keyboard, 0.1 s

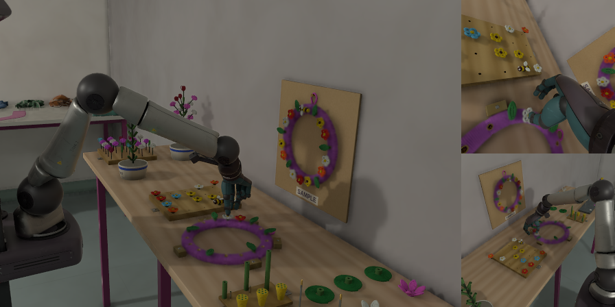R 19 507 1223, 0 100 -2, 33 2 94, 37, tips 15 20 124, 24 73 126, 6 72 125, -10 40 66, -21 39 60. Base. Camera 557, 1 26 96, 100 -3 0

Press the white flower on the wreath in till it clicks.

> r7 x3
